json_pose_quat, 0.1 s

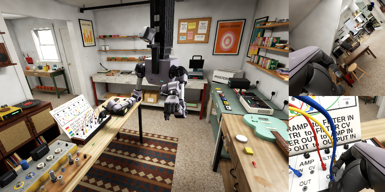R 500 -420 902, 59 9 -80, -16 -96 -22, 7, tips 15 30 124, 22 62 126, 5 43 74, -11 40 66, -27 38 60. L 566 393 1256, 43 21 -88, -84 -26 -48, 7, tips 15 -31 124, 22 -62 125, 5 -43 74, -11 -40 66, -27 -37 59. Base. Camera 1177 719 1678, -72 -58 -38, -62 79 -3
{"right": {"position": [0.500, -0.420, 0.902], "rotation": [0.082, -0.942, 0.112, -0.304], "gripper": 0.007, "thumb": [0.015, 0.030, 0.124], "index": [0.022, 0.062, 0.126], "middle": [0.005, 0.043, 0.074], "ring": [-0.011, 0.040, 0.066], "little": [-0.027, 0.038, 0.060]}, "left": {"position": [0.566, 0.393, 1.256], "rotation": [0.219, -0.784, 0.569, -0.116], "gripper": 0.007, "thumb": [0.015, -0.031, 0.124], "index": [0.022, -0.062, 0.125], "middle": [0.005, -0.043, 0.074], "ring": [-0.011, -0.040, 0.066], "little": [-0.027, -0.037, 0.059]}, "base": [0.000, 0.000, 0.000]}

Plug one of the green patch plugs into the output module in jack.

{"right": {"position": [0.470, -0.417, 0.911], "rotation": [0.082, -0.943, 0.112, -0.303], "gripper": 0.009, "thumb": [0.014, 0.030, 0.124], "index": [0.022, 0.064, 0.126], "little": [-0.027, 0.038, 0.059]}, "left": {"position": [0.565, 0.393, 1.255], "middle": [0.005, -0.044, 0.073], "ring": [-0.012, -0.040, 0.066], "little": [-0.027, -0.038, 0.059]}}
